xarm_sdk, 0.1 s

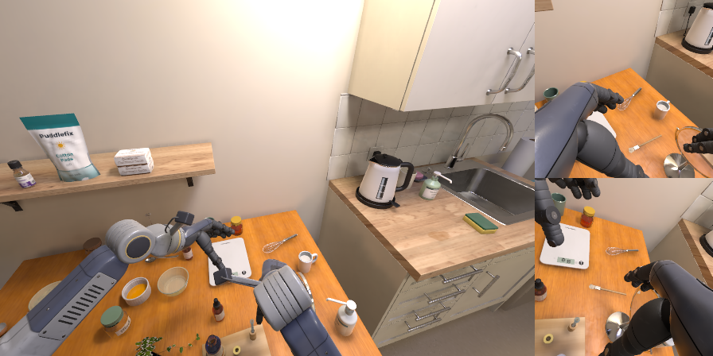R 426 -21 303, 4 16 -99, 97 -25 0, 96, tips 15 -12 123, 21 106 124, 4 106 125, -13 107 122, -28 104 102. L 525 77 358, -8 -64 -77, -99 11 0, 96, tips 15 12 123, 21 -106 124, 4 -106 125, -13 -107 122, -28 -104 102. Base. Head -4 32. Camera 123 -4 828, 84 -6 -53, -7 -100 0
right.set_servo_cartesian([425.7, -20.6, 303.5, 179.8, -9.7, 75.6])
right.set_gripper_position(850)
right.move_thumb(15.0, -12.0, 123.1)
right.move_index(21.1, 105.7, 124.2)
right.move_middle(4.0, 106.3, 125.3)
right.move_ring(-12.5, 106.7, 121.6)
right.move_little(-28.1, 104.4, 102.2)
left.set_servo_cartesian([524.7, 76.8, 358.3, 179.8, -40.1, -96.4])
left.set_gripper_position(850)
left.move_thumb(15.1, 12.0, 123.1)
left.move_index(21.1, -105.7, 124.2)
left.move_middle(4.0, -106.3, 125.3)
left.move_ring(-12.5, -106.9, 121.6)
left.move_little(-28.1, -104.4, 102.2)
base.move(0.0, 0.0, 0.0)
head.move(-4.3, 32.0)

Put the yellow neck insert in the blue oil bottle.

right.set_servo_cartesian([425.3, -20.8, 303.7, 179.8, -9.7, 75.6])
right.move_ring(-12.6, 106.7, 121.6)
left.set_servo_cartesian([524.0, 76.8, 358.7, 179.9, -40.0, -96.4])
left.move_thumb(15.0, 11.9, 123.1)
left.move_index(21.1, -105.6, 124.2)
left.move_middle(3.9, -106.2, 125.3)
left.move_ring(-12.6, -106.9, 121.5)
base.move(-3.6, 9.9, -2.5)
